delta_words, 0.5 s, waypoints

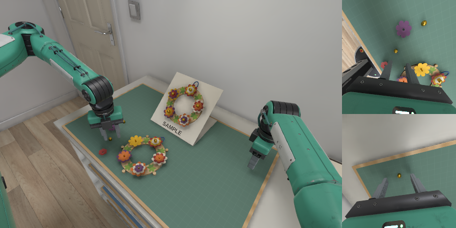R 306 524 371, 0 100 0, -69 0 -72, 64. L -224 509 464, 0 100 0, 96 0 28, 38. Base. Camera 574, 1 65 76, 100 -1 0

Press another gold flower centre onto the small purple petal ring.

R down 1 tipaway 0 L left 24 down 17 away 24 tipaway 0 B500500500
